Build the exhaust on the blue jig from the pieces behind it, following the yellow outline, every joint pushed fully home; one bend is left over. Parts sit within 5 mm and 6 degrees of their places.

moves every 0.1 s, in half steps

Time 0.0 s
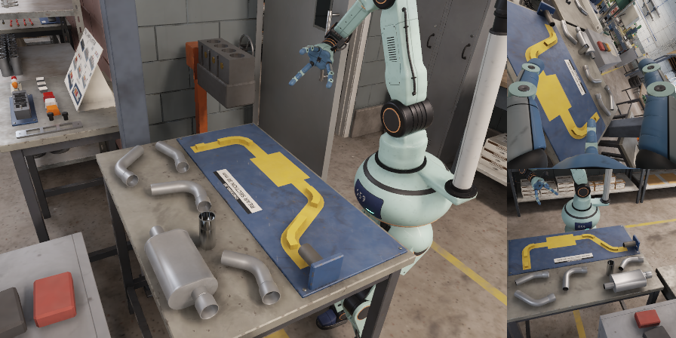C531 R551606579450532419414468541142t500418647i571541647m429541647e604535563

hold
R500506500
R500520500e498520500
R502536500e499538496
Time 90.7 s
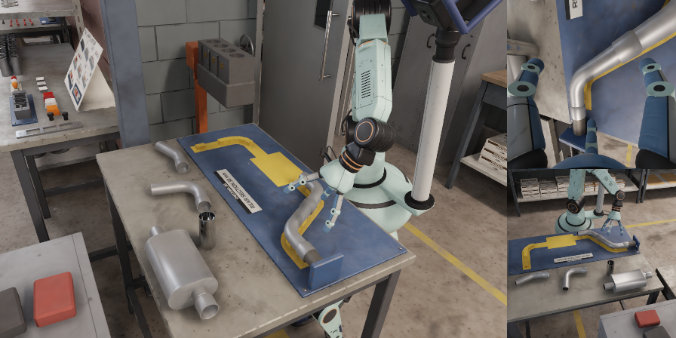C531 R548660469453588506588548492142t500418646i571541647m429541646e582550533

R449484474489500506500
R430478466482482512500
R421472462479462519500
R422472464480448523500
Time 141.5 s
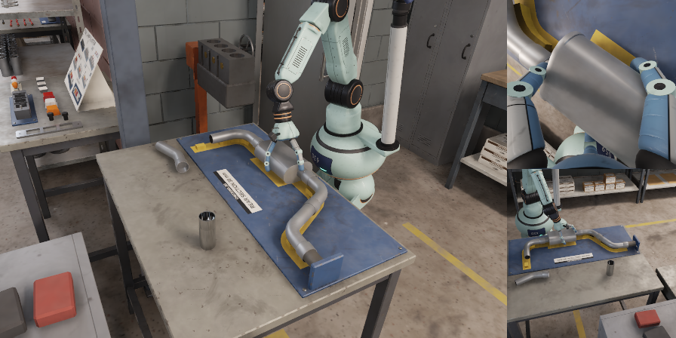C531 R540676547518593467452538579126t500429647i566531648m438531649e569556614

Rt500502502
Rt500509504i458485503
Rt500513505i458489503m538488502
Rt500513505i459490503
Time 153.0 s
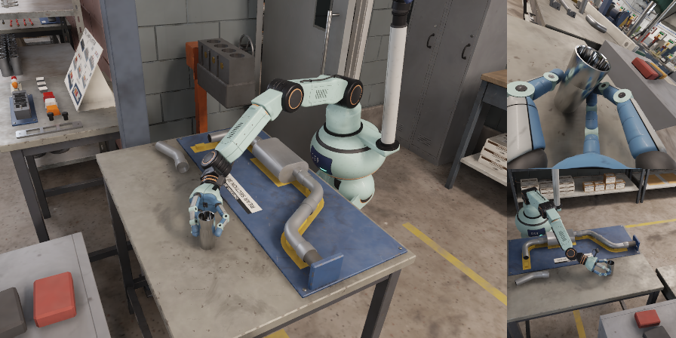C531 R472676457488522403401500512030t500446646i506503647m492504647e533623574

Rt500520497i479488484m520489485
Rt500531493i469483471m530483472
Rt500533492i467482468m532482469
Rt500533492i466481468m532482470
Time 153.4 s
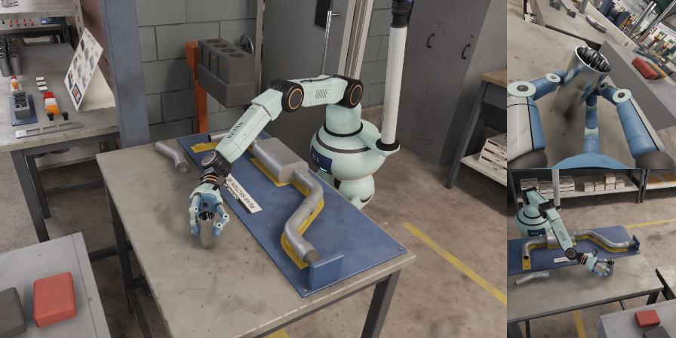C531 R472676457488522403401500512024t500450646i504502645m495503645e533623574

hold
hold
R499480508
R497460520
R493454546501496504500
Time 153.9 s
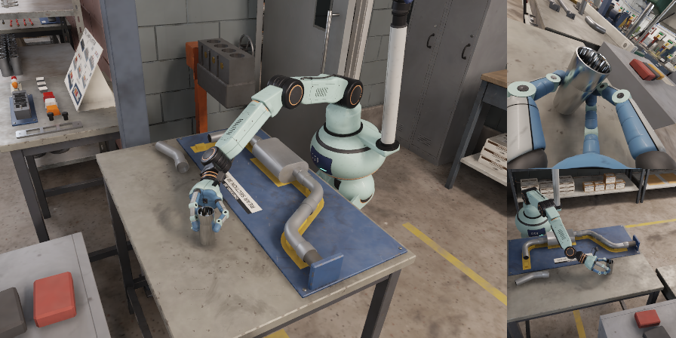C531 R472671459488522403401500512024t500450646i503502646m494503645e533619576

R489466573507490509500
R484474595515480520500
R483478605522470529500
R483482603527464536500
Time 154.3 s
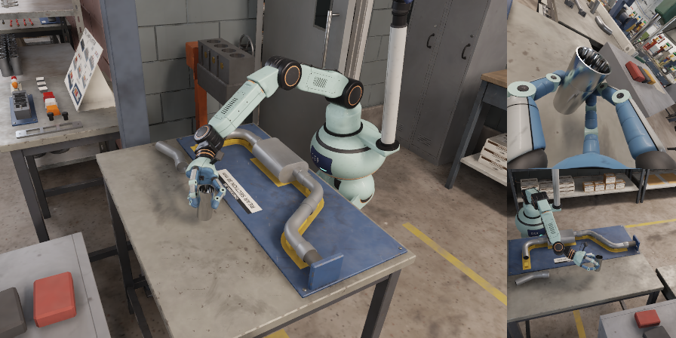C531 R469665478497530405401485498024t500450646i503502646m494502645e530606586

R484486597530460541500
R482490592532458543500
R482490592532456543500
R484490593532456543500
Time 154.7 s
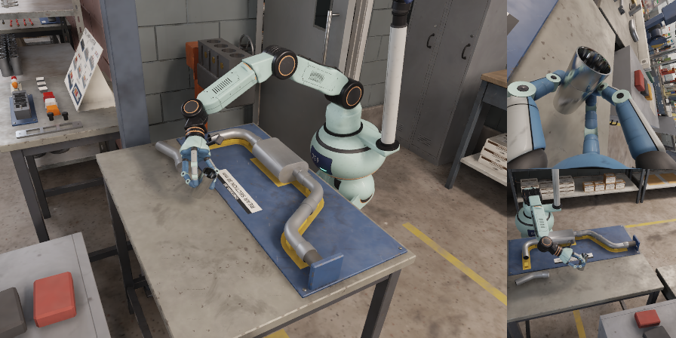C531 R466663498512551415416459463024t500450646i503502646m494502645e527600595

R486490593534458543500
R487488591532458543500
R485490591532458543500
R487490591532458543500
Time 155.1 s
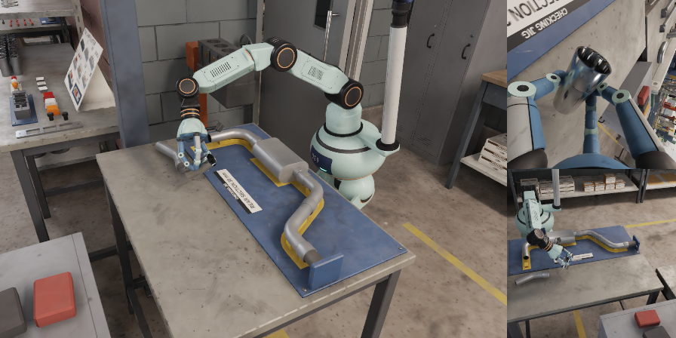C531 R463662519515573434449449431024t500450646i503502646m494502645e527595600

R487490591534458543500
R489490591534458543500
R489490589532458543500
R489490591532458543500
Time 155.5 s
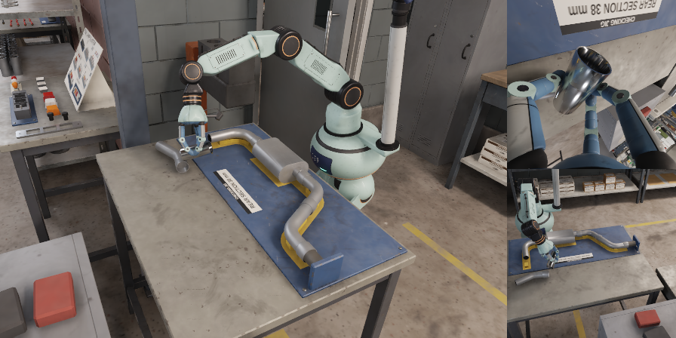C531 R460661539506590456490457410024t500450646i503502646m494502645e532585605

R489490591532460543500
R489492591534460545500
R488496593534458543500
R488502593529464539500
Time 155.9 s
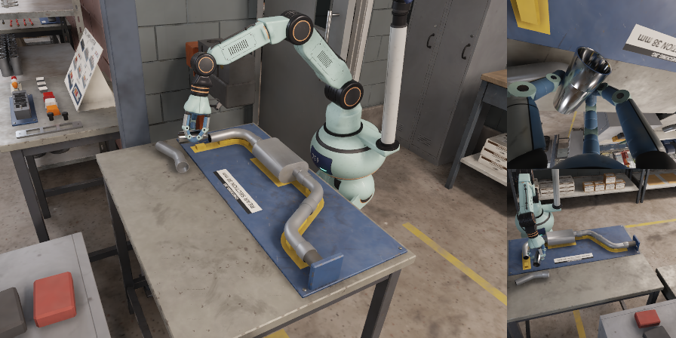C531 R457660559485596476530481406024t500450646i503502646m494502645e541574610

R489510589524470532500
R495526576517478523500
R499542559512488514500
R509552538507494507500
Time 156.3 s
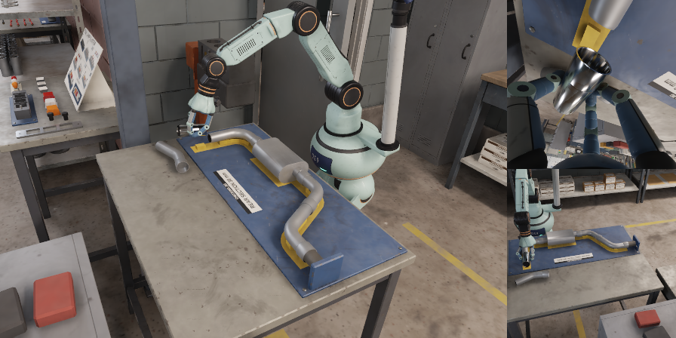C531 R455665576472595484547499412024t500450646i503502646m494502645e546568615

R515548522
R512530512502500502500
hold
hold
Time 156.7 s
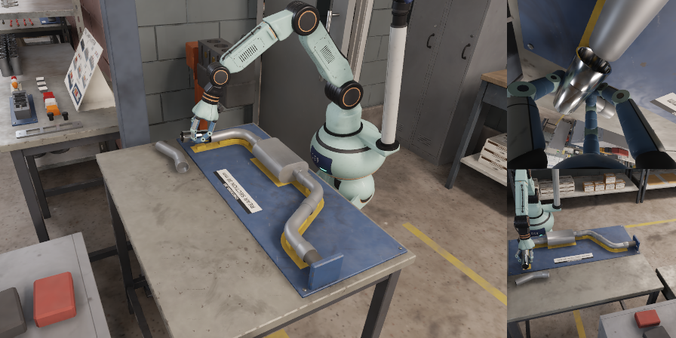C531 R457672579470594485548501412024t500450646i503502646m494502645e546568616

hold
R500500498
R503506496502498500500
R505508497502496498500
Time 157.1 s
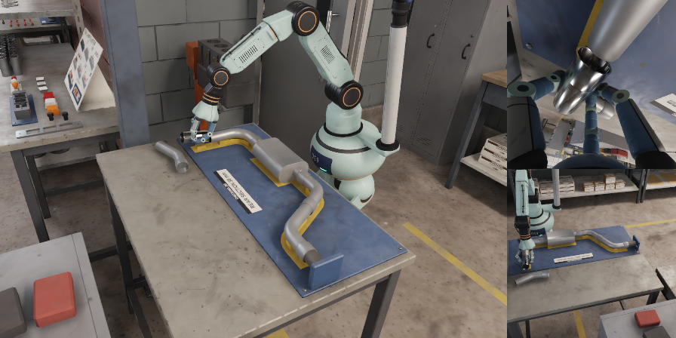C531 R458673579470594485549502413024t500450646i503502646m494502645e545569615

R505508497
R505508497500498500500
R506506499
R508504503
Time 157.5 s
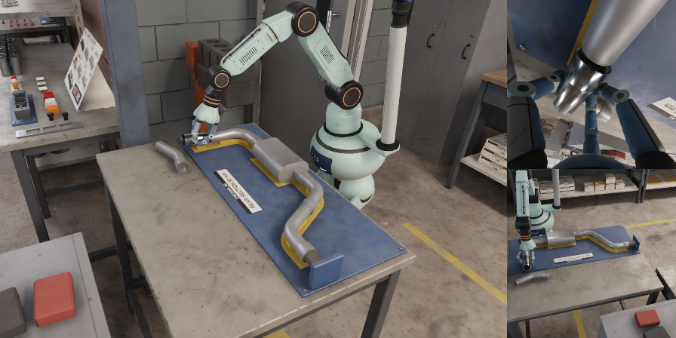C531 R459674578471595485550502413024t500450646i503502646m494502645e545569615

R507504505
R505506505
R506506503503500496500
R506504503503500492500
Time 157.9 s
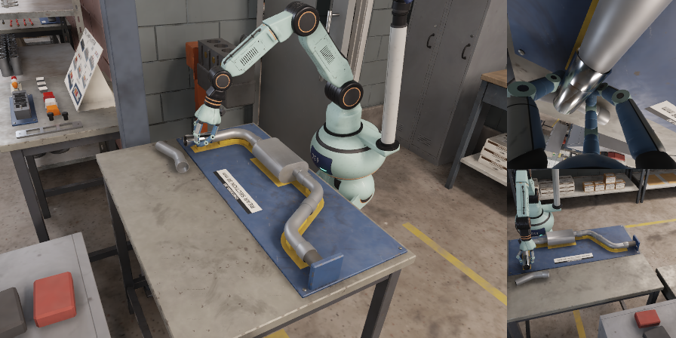C531 R460676579473595486550502413024t500450646i503502646m494502645e545569615

R507502505503500492500
R507500507505500495500
R507500507505500495500
R509500505503500492500
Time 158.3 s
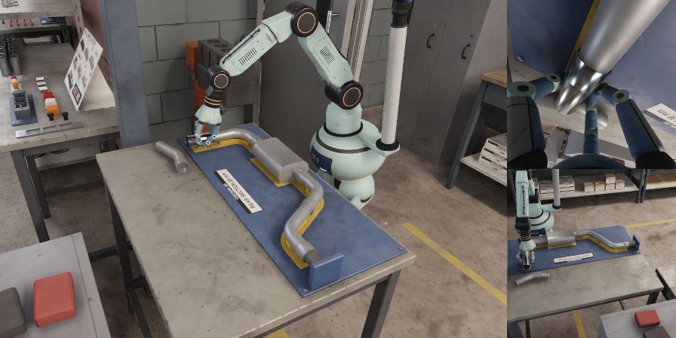C531 R462676581478597489550501413024t500450646i503502646m494502645e545569615

R509500507503500494500
R509500507503498496500
R509500505503498496500
R509500505
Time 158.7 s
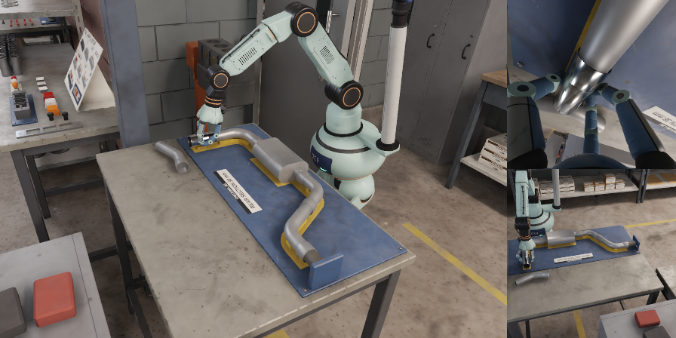C531 R464677582481598490551501414024t500450646i503502646m494502645e545569615

R509500507502500498500
R509500507
R509500505500500498500
hold
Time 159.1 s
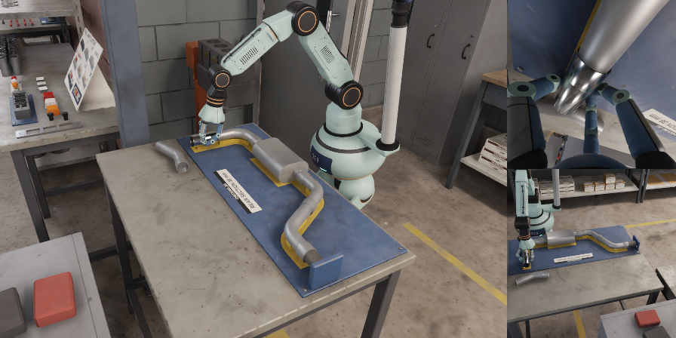C531 R466677583482598491551501414024t500450646i503502646m494502645e545568615

R502498502
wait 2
Rt500530493i469483471m531483473
Rt500523496i475486480m525487481
Rt500517498i481489486m519490487
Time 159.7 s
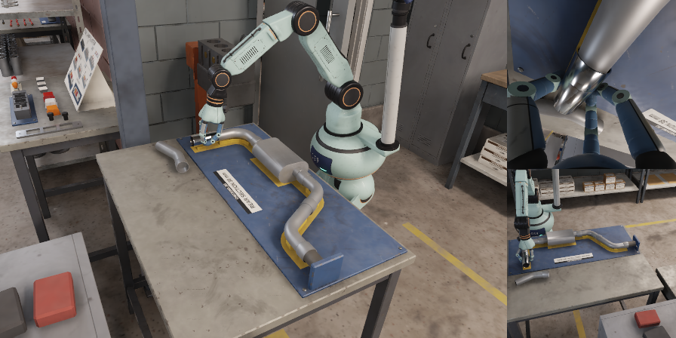C531 R466677584482598491551501414024t500450646i503502646m494503646e545568616

Rt500514498i484491489m516492490
Rt500511499i487492491m513493492
Rt500509500i489493493m512494494
R500500500t500495500i501501500m499501500
Rt500495500i501501500
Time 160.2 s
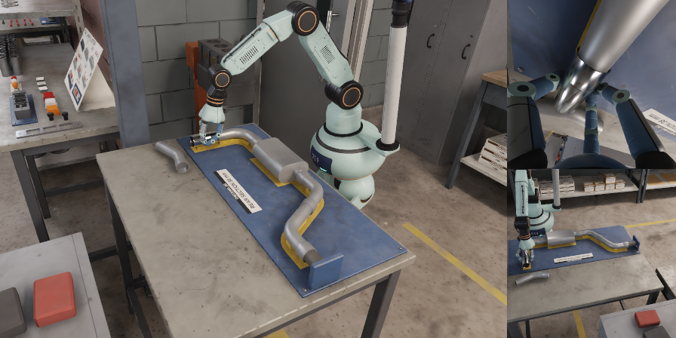C531 R466677584482598491551501414027t500448647i505502647m493503647e545568616

Rt500495500i501501500m499501500
Rt500495500i501501500m499501500
Rt500496500i501501500m499501500
Rt500497500i501501500m499501500
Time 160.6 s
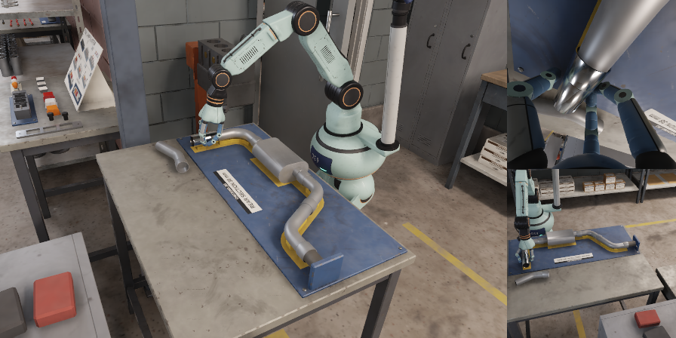C531 R466677584482598491551501414035t500442647i507504647m491505647e545568616

Rt500498500i502501500m499501500
Rm499501500
Rm499501500
Ri502501500m498501500
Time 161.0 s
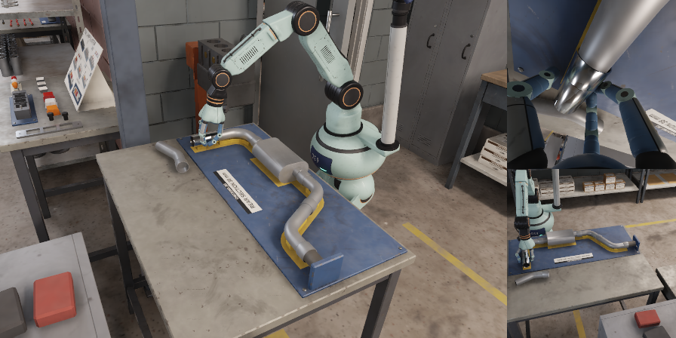C531 R466677584482598491551501414038t500440647i508505647m490506647e545568616

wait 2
Ri502501500m498501500
R500498500
R504480503
R508460503i502501500m498501500
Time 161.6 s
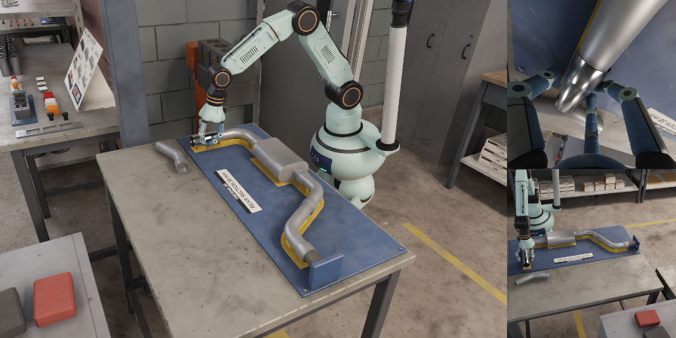C531 R466675584482598491551501414042t500440647i511506647m487507647e546568616

R510438503
R509422505
R509414505i502501500m498501500
R508416503
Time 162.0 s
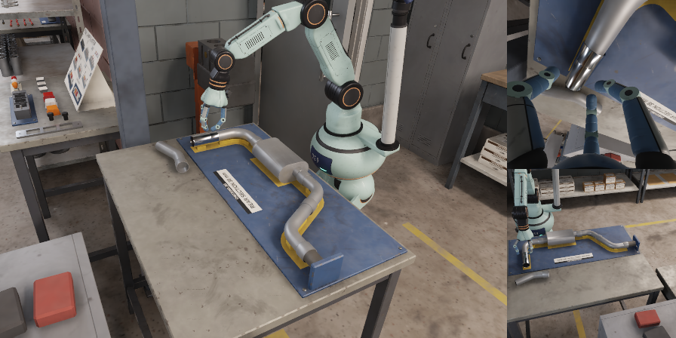C531 R468659585482598491551501414045t500440647i513507647m486508647e554562619

R504428501
R502446500i502501500m498501500
R502472500
hold
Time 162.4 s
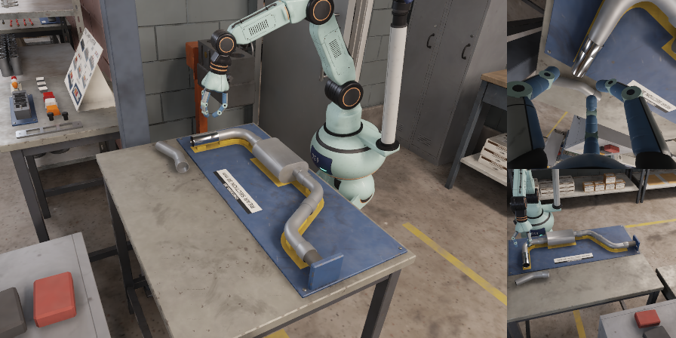C531 R469647585482598491551501414048t500440647i515508647m484509647e558560620

R500498500i502501500m499501500
Rm499501500
Rm498501500
Ri502501500
